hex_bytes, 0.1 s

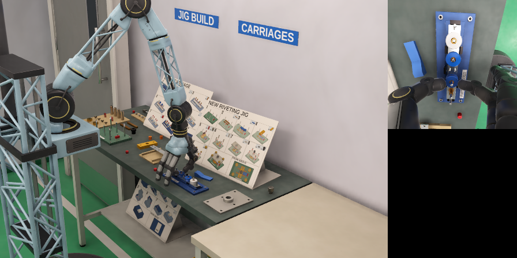R -57 973 1972, 1 100 1, -79 1 -61, 23, tips 0 -25 158, 30 95 176, 0 21 160, -30 96 176. Base. Camera 1011, 0 36 93, 100 0 0

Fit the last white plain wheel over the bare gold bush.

800800800800800800C3C8007D68008008407CD80082D8008008337DA800800800
